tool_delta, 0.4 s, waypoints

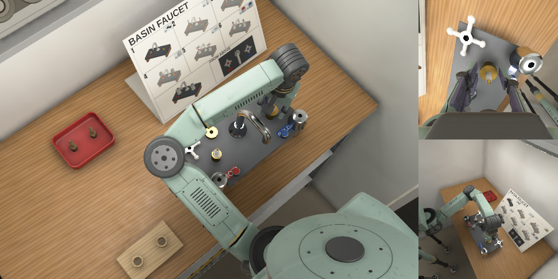R 234 1215 596, 0 100 0, 87 0 -49, 44. Base. Camera 1328, 4 92 38, 100 -5 0

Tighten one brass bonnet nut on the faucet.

R500500500500500402500
